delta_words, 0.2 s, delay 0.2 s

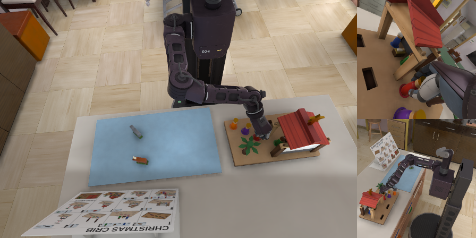R 293 787 351, 2 100 -1, 58 -2 -81, 16, tips 12 25 104, 20 53 105, 5 54 105, -8 35 47, -19 35 42. Base. Camera 1597, -6 87 48, 100 7 0

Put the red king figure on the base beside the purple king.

R down 9 near 1 close 15t502519493i498490497m500491496r500500500l500500500 B500500500
